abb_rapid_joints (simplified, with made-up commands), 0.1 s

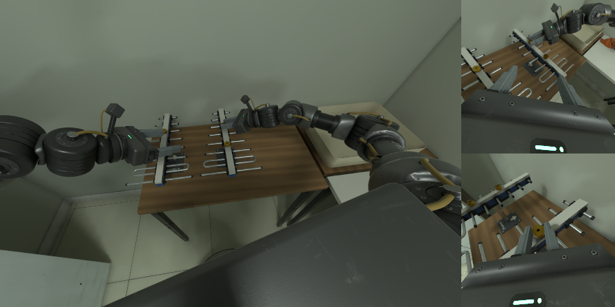R joints 54 49 -66 98 -26 -7 -113, 643 -195 181, 59 65 -47, 74 -67 0, 24. L joints 67 36 -56 130 -60 -22 -78, 487 35 321, 37 -76 -53, -90 -44 0, 80. Torso joints 796. Base. Head -21 53. Camera 119 -26 684, 57 -21 -80, -35 -94 0
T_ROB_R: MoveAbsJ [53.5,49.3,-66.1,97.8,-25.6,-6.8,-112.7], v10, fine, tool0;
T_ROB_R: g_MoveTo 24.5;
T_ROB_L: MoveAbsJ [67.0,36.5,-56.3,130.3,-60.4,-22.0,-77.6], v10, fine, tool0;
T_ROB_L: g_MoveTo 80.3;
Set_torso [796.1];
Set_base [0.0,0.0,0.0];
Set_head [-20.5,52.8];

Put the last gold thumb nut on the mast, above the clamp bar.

T_ROB_R: MoveAbsJ [53.4,49.0,-66.2,97.2,-25.3,-6.7,-113.1], v30, fine, tool0;
T_ROB_R: g_MoveTo 0.4;
T_ROB_L: MoveAbsJ [67.0,36.5,-56.3,130.1,-60.3,-21.9,-77.8], v10, fine, tool0;
